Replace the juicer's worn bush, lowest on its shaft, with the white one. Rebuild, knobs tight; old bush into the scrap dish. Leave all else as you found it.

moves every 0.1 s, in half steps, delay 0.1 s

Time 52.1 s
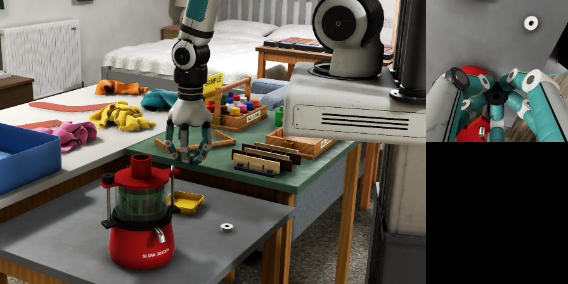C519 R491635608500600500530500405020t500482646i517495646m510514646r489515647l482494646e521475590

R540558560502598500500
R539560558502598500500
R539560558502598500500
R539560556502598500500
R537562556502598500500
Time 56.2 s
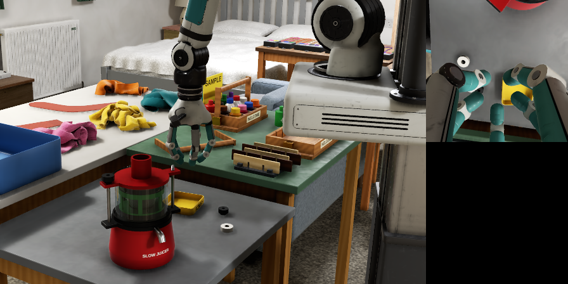C519 R488635615501600501476500597035t500474647i524492647m515521647r485521647l476492646e520478594

R440448431498572500500
R438450431498574500500
R436452430498574502500
R436454430500572502500
R436458428500572500500
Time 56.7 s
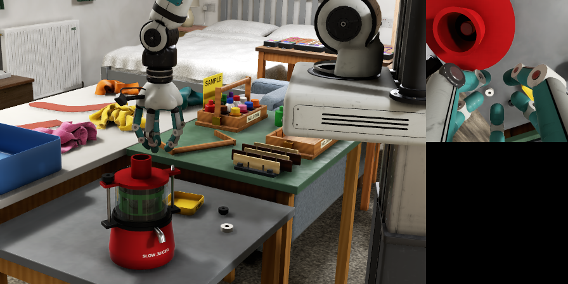C519 R471621596500600500541500591035t500474647i524492647m515521647r485521647l476492646e521471579

R434466426498574500500
R432474426498572502500
R434490430498568502500
R440506435498560500500
R459522454498542500500
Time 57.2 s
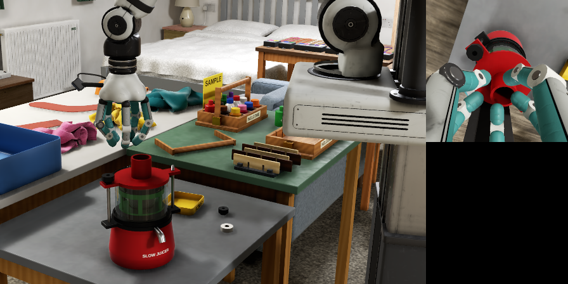C519 R453614577500600500588500548035t500474647i524492647m515521647r485521647l476492646e518472569

R481530477500526500500
R496520494500512502500
R502506500
hold
hold
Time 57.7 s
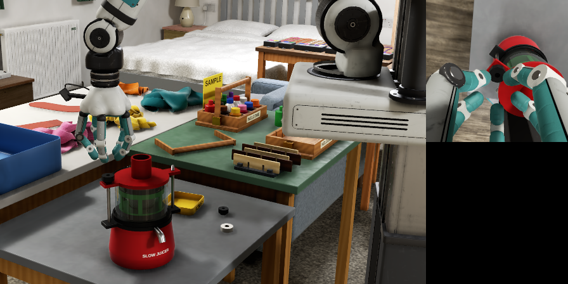C519 R447619570500600500596500527035t500474647i524492647m515521647r485521647l476492646e511477566

R502516502
R502534504
R502548504
R502550504
R504540502
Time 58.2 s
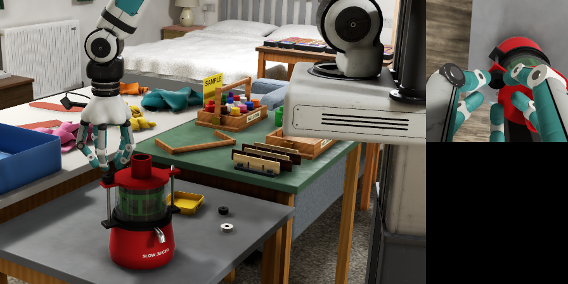C519 R447625570500600500596500527035t500474647i524492647m515521647r485521647l476492646e508480566

R504526502
R502512502
hold
hold
hold
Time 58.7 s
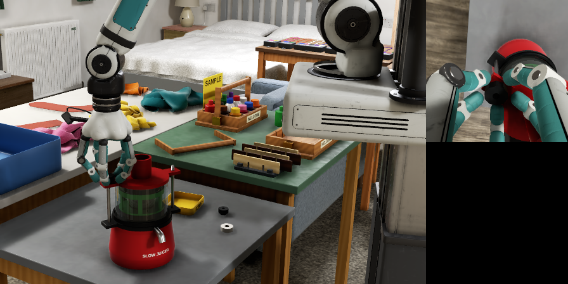C519 R447632570500600500596500527035t500474647i524492647m515521647r485521647l476492646e504484567

Rt500504500i496501500m497497500r502497500l502501501
Rt500506500i495502500m496495500r503496500l504502501
Rt500506500i495502500r503496500l505502500
Rt500506500i494502500m496495500r503496500l506502500
Rt500500499i494502500m496495500r503496500l506502500
Rt500503499i498500499m498498499r501498499l503501499
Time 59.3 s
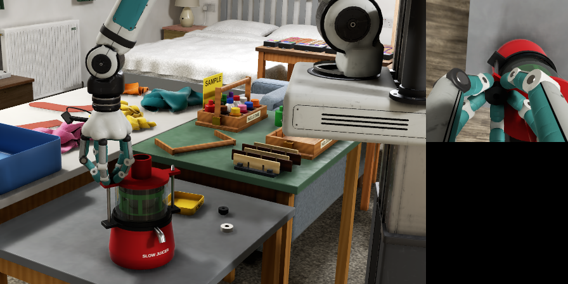C519 R447632570500600500596500527024t500480648i519494648m511516648r488517647l480494648e504484567

Rt500511494i488504492m492489492r507490493l513504492
Rt500519490i478507485m486481485r513482486l523508484
Rt500523486i471509479m482476479r517476480l529510478
Ri472509481m483476480l528509480
R502496502500494500500r516477482
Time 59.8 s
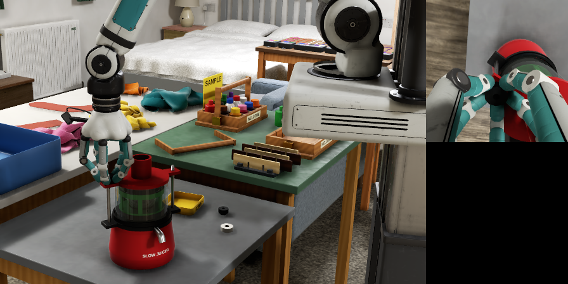C519 R447632570500600500596500527020t500482647i517495646m510514647r489515646l482494646e504484567

R502496502500484500500
R502496500500470500500i473508481
R504496500500456500500
R502496502500446500500
R502496502500438500500
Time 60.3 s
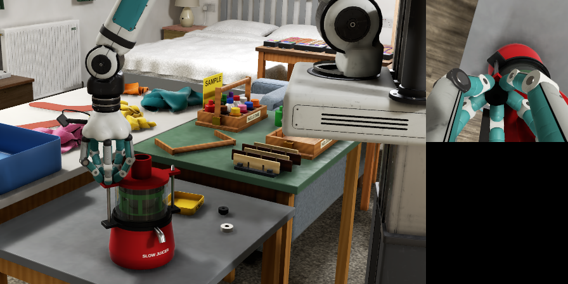C519 R447632570500600500586500550020t500482646i517495646m510514647r489515646l482494646e504484567

R504496502500448500500
R504496502500474500500
hold
hold
R504496502498458500500
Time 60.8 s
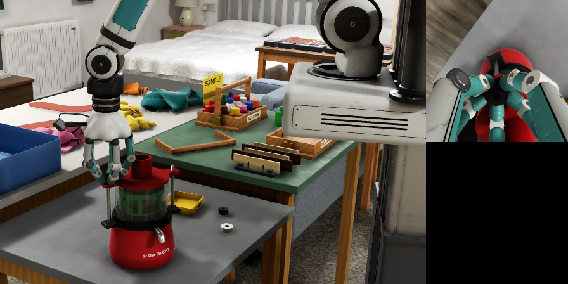C519 R447632570500600500568500573020t500482646i517495646m510514647r489515646l482494646e504484567

R504496502500414500500
R504496502500396500500
R504496500500396500500
R504496502500396500500
R504496502500394500500
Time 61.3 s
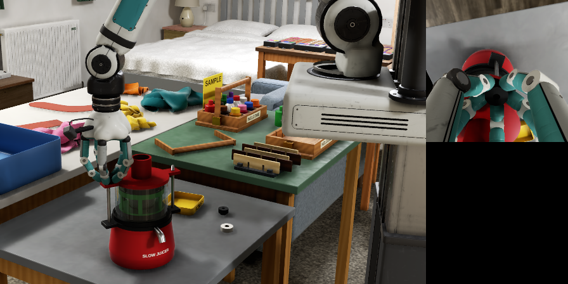C519 R447632570499600500497500600020t500482646i517495646m510514647r489515646l482494646e504484567

R504496502500394498500
R504496502500396498500
R504496502500396500500
R504496502500394500500
R504496502500394500500
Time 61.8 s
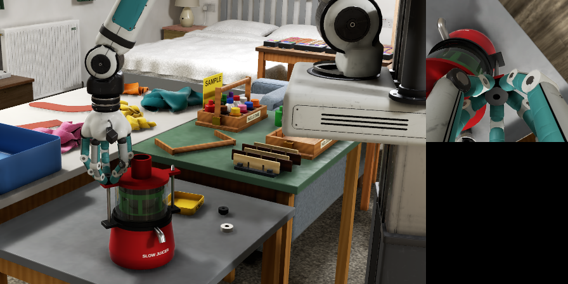C519 R447632570500600500416500555020t500482646i517495646m510514647r489515646l482494646e504484567

R504496502500396500500t500521487i473507481m484475479r517478482
R504496504500396500500
R504496504500394500500
R502496502500394500500
R502496502500396500500
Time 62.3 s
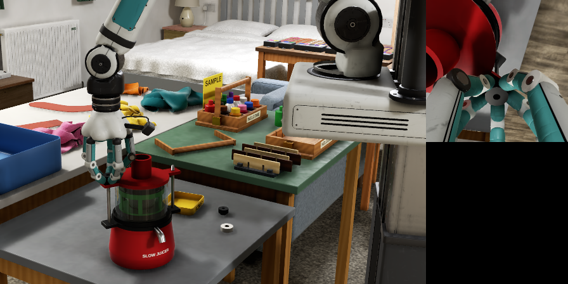C519 R447632570500600500407500463020t500482646i517494646m511514647r490515646l482495646e504484567

R502496502500396500500
R502496502500394500500
R502496502500394502500
R502496502500396502500
R502496502500396500500i473508481m483476479r515477482
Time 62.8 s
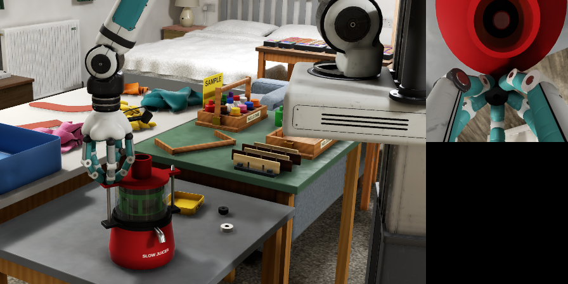C519 R447632570500600500477500403020t500482646i517494646m511514646r490515646l482495646e504484567

R502496502500394500500
R502496502500394500500
R502496502500396502500
R502496502500396502500
R502496502500396500500
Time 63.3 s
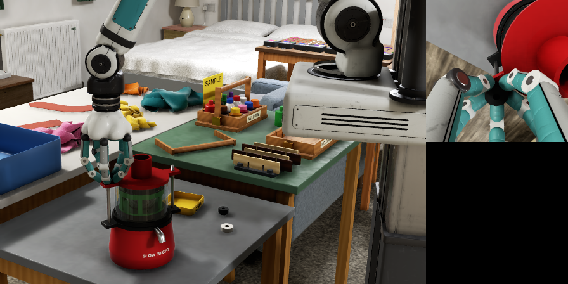C519 R447632570500600500567500425020t500482646i517494646m510514646r489515646l482494646e504484567

R502496502500396500500
R502496502500424500500
R502496502500466500500
Ri473508481l528508480
hold
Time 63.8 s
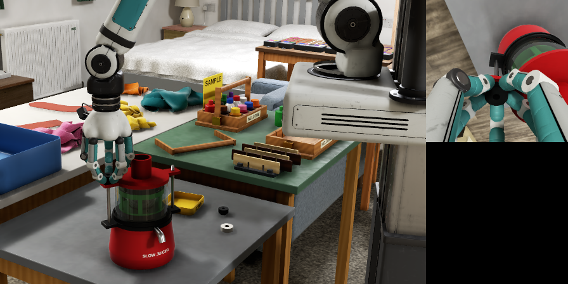C519 R447632570500600500598500479020t500482646i517495646m510514646r489515646l482494646e504484567

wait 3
R502494502
hold
hold
Rt500514492i482506489m488483488r511484489l520505488
R502494502500502500500t500503499i495501498m497496498r503496498l505501498
Rt500499500i501500500m500501500r500501500l499500500
R502494502500502500500
R502496502t500500499i500500499m500500499r500500499l500500499
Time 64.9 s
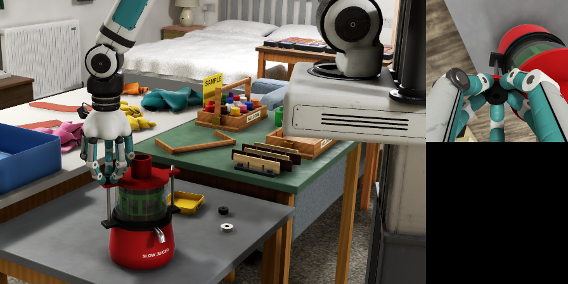C519 R447631570500600500597500478024t500480647i519494647m511516647r488517647l480494647e504484567

R500498500500504500500t500500499i500500499m500500499r500500499l500500499
R500498500500514500500t500497499i503499499m502502499r498502499l497499499
R500498500500528502500t500495500i505498500m504504499r496504500l496498500
R502498500498560502500i505498500m503505499
R502498500498588500500m502503500r498502500
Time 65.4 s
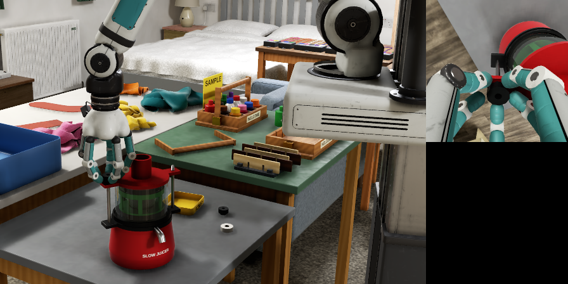C519 R446631570500600500593500462032t500476646i522493646m514519646r486520646l477492646e504484566

R502498502500602500500i501500500l499500500
R502498502500606500500m500500501r501500500
R504498502500606500500
R502498502500606500500m499499500
R502498500500606500500
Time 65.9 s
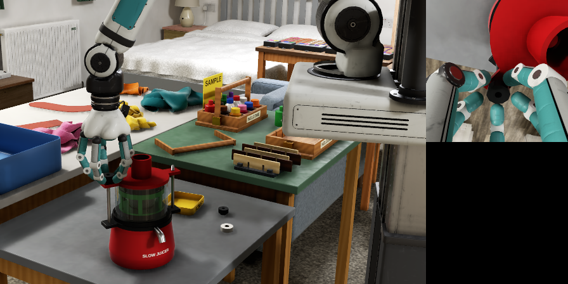C519 R446631570500600500524500403036t500474647i524492646m515521647r485521646l476492646e504484567

R502498500500606500500
R502498502500606500500
R502498502498606500500
R502498502498606500500
R502498502500606500500
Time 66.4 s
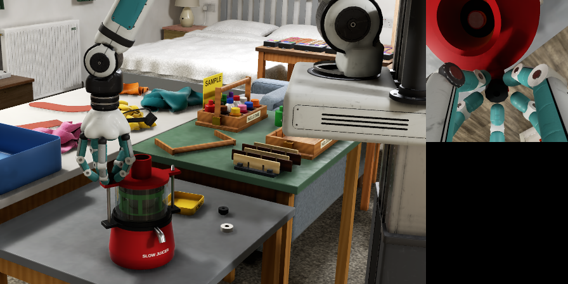C519 R446631570500600500434500425035t500474647i524492646m515521647r485521646l476492646e504484566

R502498502500606500500
R504498502500606500500
R504498502500608500500
R502498502500606500500
R502498502500606500500
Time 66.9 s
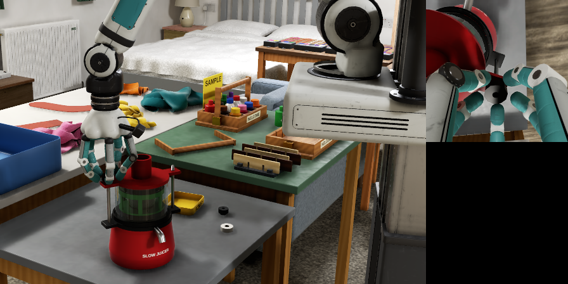C519 R446631570500600500401500513035t500474647i524492646m515521647r485521646l476492646e504484567

R502498502500606500500
R502498502500606502500
R502498502500606502500
R502498500500606500500
R502498500500606500500
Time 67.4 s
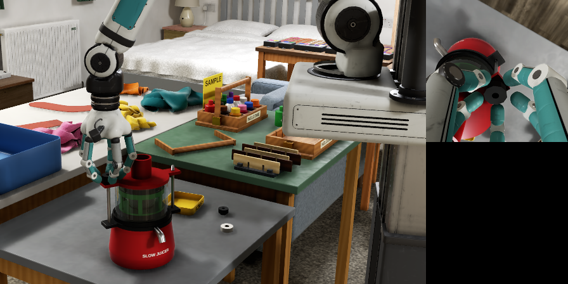C519 R446631570500600500455500589035t500474647i524492646m515521647r485521646l476492646e504484566

R502500502500606500500
R502498502500606500500
R502498502500606502500
R502498502500606502500
R504498502500606500500
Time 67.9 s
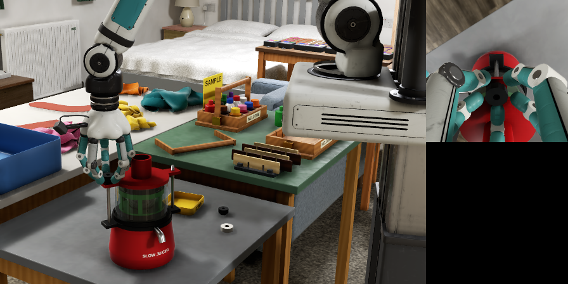C519 R446631570500600500548500588035t500474647i524492646m515521647r485521646l476492646e504484566

R504498502500606500500
R504498502500606500500
R504498504500600502500
R504498504500564502500
hold
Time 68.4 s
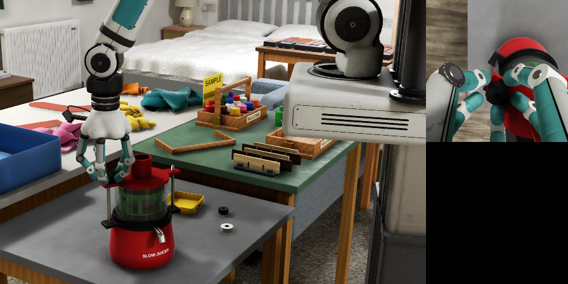C519 R447631570500600500599500514035t500474647i524492646m515521647r485521646l476492646e504484567

hold
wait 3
R502500500
hold
hold
hold
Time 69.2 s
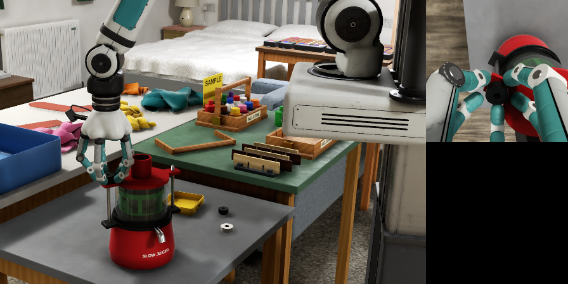C519 R447631570500600500599500511035t500474647i524492646m515521647r485521646l476492646e504484566

Rt500503500i498501500m498497500r501498500l503501500
Rt500505500i496501500m497496500r502496500l504501500
R502498502500498500500t500505500m497496500l505501500
Rt500505500i496501500m497496500r502496500l505502500
R502498502500496500500t500505500i496501500m498498500r502497500l505502500
R502498502498494500500t500499500m500500499r500500501l501500500
R504500502498486500500t500505497i495501497m496493496r504495497l506502496
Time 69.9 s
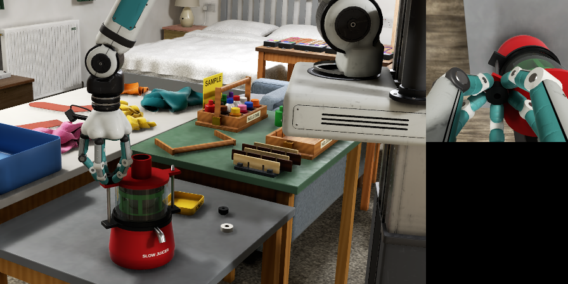C519 R447631570500600501599500512026t500480647i520494647m512517648r487517647l480494647e504484566

R504500502500472500500t500513493i485505491m489484490r511486490l517506490
R502498502500440500500t500520489i476508484m484476483r516478483l526509483
R502496502500410500500t500521487i474508482m483476481r517478481l528511480
R502496502500398500500m484476481r517479482l527511481
R502496502500394500500
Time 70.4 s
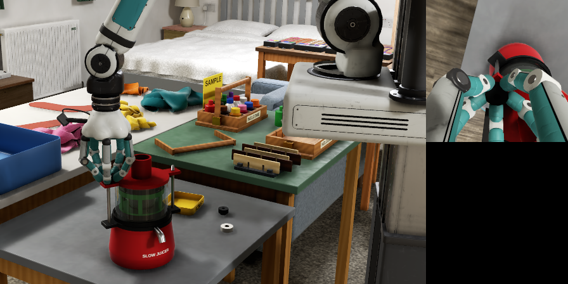C519 R447632570500600500585500552021t500482646i518495645m510516646r488515645l482493646e504484567

R504496502500394500500i475506484
R504496502500394500500l527512481
R502496502500394500500
R502494502500394500500
R502494502500394500500i475505483m486475482r518479482
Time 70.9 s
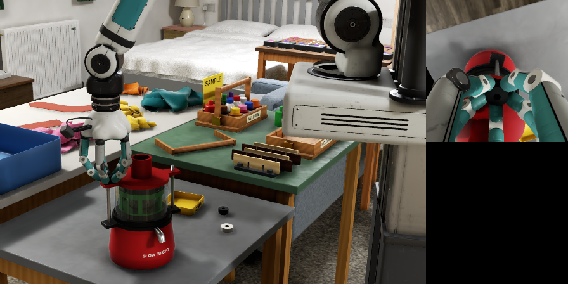C519 R447632570500600500506500600021t500482646i518496645m510516646r488515645l483493646e504484567

R502494502500394500500
R502494502500394500500
R502494502500394500500
R502494502500394500500
R502494502500394500500
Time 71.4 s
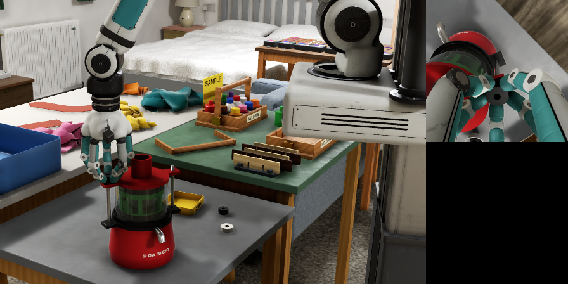C519 R447632570500600500421500561021t500482646i518495645m511516646r488515645l483494646e504484566

R502494502500394500500
R502494502500394500500
R502494502500394500500i474505483r518479482l526512481
R502494502500394500500
R502494502500394500500
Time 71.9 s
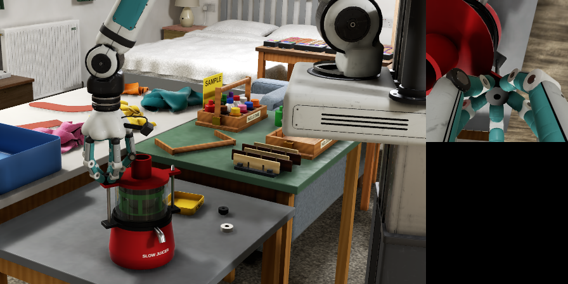C519 R447631570500600500405500469021t500482646i517495645m511515646r489515645l483494646e504484567

R502494502500394500500
R502494502500394500500
R502494502500394500500
R502492500500394500500
R502492500500394500500
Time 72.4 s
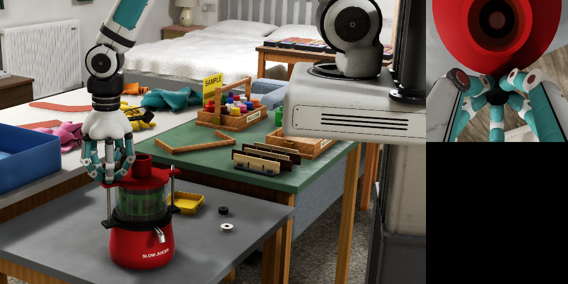C519 R447631570500600500472500404021t500482646i517494645m511515646r489515645l482494646e504484567

R502492502500394500500
R502492502500394500500
R502492502500394500500
R502492502500394500500
R502492502500394500500
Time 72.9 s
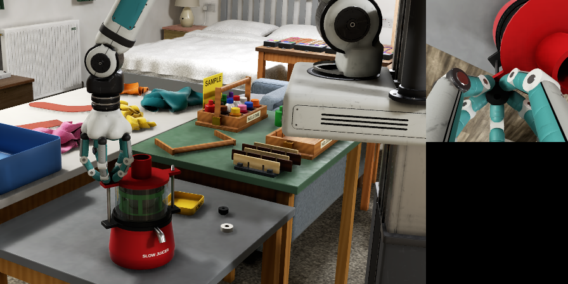C519 R447631570500600500563500422021t500482646i517494645m511515646r489515645l482494646e504484567

R502492502500400500500
R502492502500436500500
hold
hold
hold
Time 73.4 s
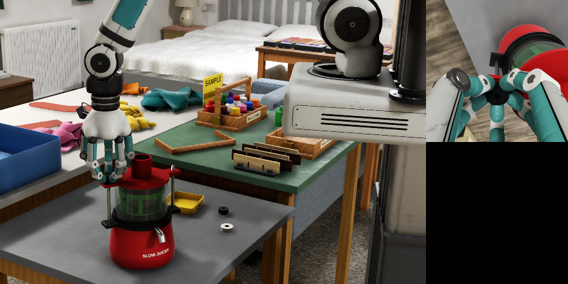C519 R447631570501600501598500478021t500482646i517494645m511515646r489515645l482495646e504484566

R502498502500500500500
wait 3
R504494502t500512493i484504491m490484490r510486490l517507490
R504492502498502502500t500502499i497501499m498497499r502497499l503501499
Rt500499500i501500500m500501500r500501500l499500500
R502494502500502500500
R502494500500502500500t500500499i500500499m500500499r500500499
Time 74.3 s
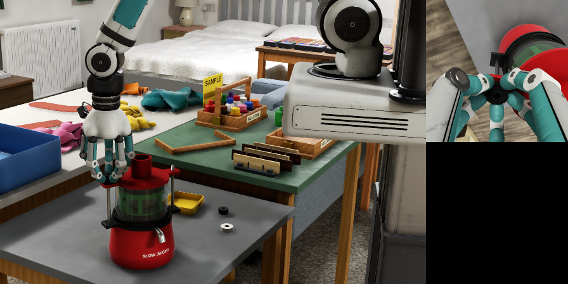C519 R447631570500600500597500477025t500480647i519494646m512517647r488517646l481493647e504484567

R502496500500504500500t500500499i500500499m501500499r500500499l500500499
R500498500500514500500t500497499i503499499m502502499r498502499l497499499
R500498500500528500500m502503499r498503499
R502498500500560500500r498502500
R502498502500588500500i500500501r500501500
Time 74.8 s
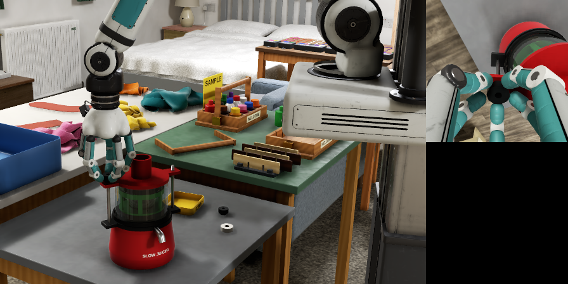C519 R446631570500600500594500467030t500477645i522493645m514519646r487519645l478493646e504484566

R502498502500602500500t500499501i500500501m500501501r500500501
R502498502500606500500i501500501l499499501
R504500502500606500500t500499501i501499501m500500501r499500501
R504500502500606500500t500499500
R502498502500606500500t500499500
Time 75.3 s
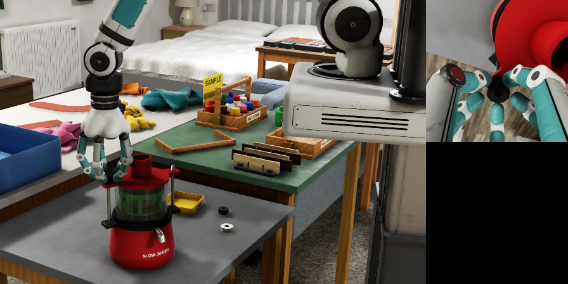C519 R446631570500600500533500406033t500476646i523493646m514521647r486520646l477492646e504484566

R502498500500606500500i501500500
R502498500500606502500
R502498502500606502500
R502498502500606500500
R502498502498606500500r500501500
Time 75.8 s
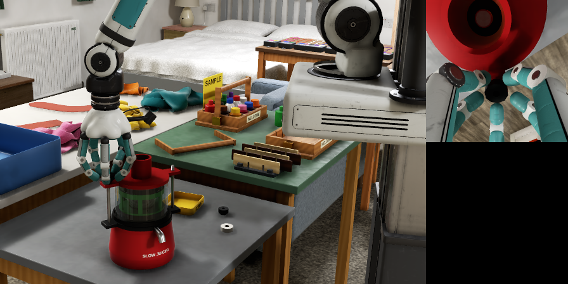C519 R446631570500600500441500419034t500475646i524492647m514521647r485520646l476492647e504484566

R502500502498606500500
R502498502500606500500
R502498502500606500500
R502498502500606500500
R504498502500606500500
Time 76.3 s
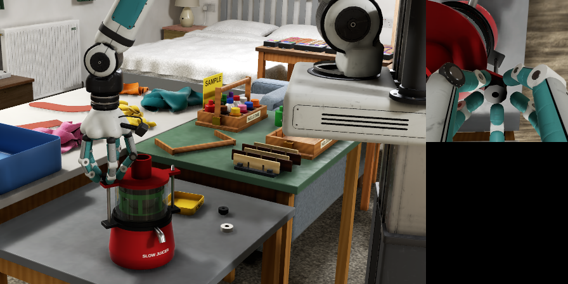C519 R446631570500600500400500503035t500475646i524492647m514521647r485521646l476492647e504484566

R502498502500606500500
R502498502500606500500
R502500502500606500500
R502500502500606502500
R502498500500606502500
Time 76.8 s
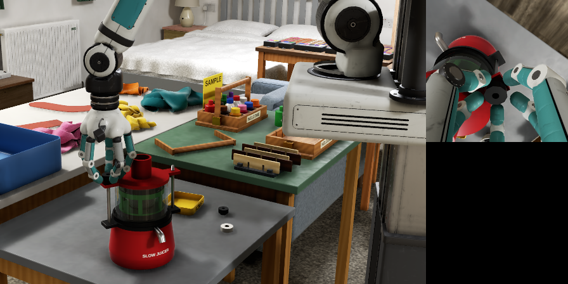C519 R446631570501600500447500584035t500475646i524492647m514521647r485521646l476492647e504484566

R504498500500606500500
R504498502500606500500
R502498502500606500500
R502498502500606502500
R502498502500606502500
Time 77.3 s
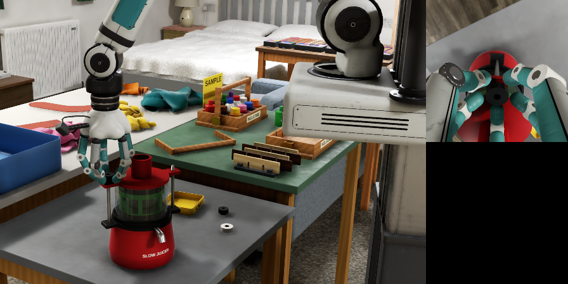C519 R446631570500600500540500592035t500475646i524492647m514521647r485521646l476492647e504484566

R504498502500606500500
R504498504500606500500
R504500504500598500500
R504498502500562500500
hold
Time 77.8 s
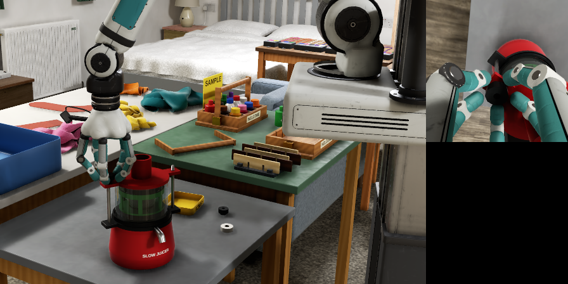C519 R447631570500600500598500521035t500475646i524492647m514521647r485521646l476492647e504484567

R502498502500504502500
hold
hold
R502498500500498500500t500501500i498501500m499498500r501499500l502501500
Rt500505500i495502500m497495500r503496500l505502500
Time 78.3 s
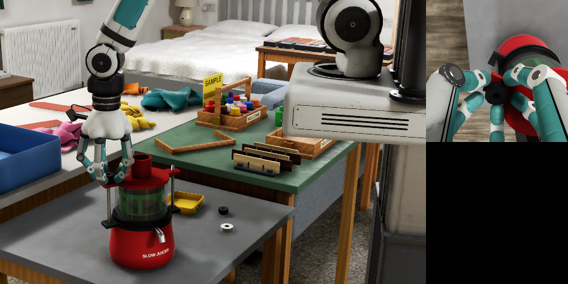C519 R447631570500600500599500510035t500475646i524492647m514521647r485521646l476492647e504484567

R502498502500498500500
R502498502500496500500t500505500i495501500m497495500r503496500l505502500
Rt500505500i495501500m496495499r503496500l505502500
R502498502500494500500t500499500i499500500m499499499r503496500l501500500
R502498502498486500500t500507496i489503494m493489493r506491494l511504494
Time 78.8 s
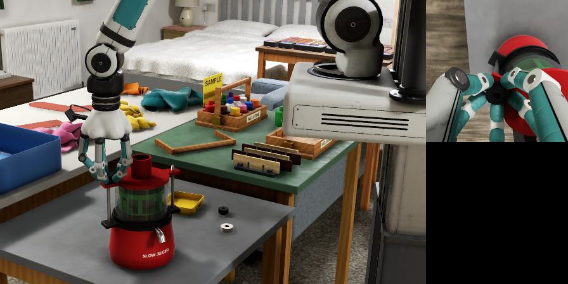C519 R447631570500600500599500513025t500480647i520494647m512517648r488517647l481494648e504484566

R502500502498470500500t500516491i478507486m487480486r512483487l522507486
R502498502500440500500t500516491i478507486m486480486r513483487l522508486
R502496502500412500500i480507487m487482487r512484488l521507487
R502496502500398500500i479507486m487481486r512483487l522507486
R502496502500394500500t500517490i476508484m485479484r514481485l525508484
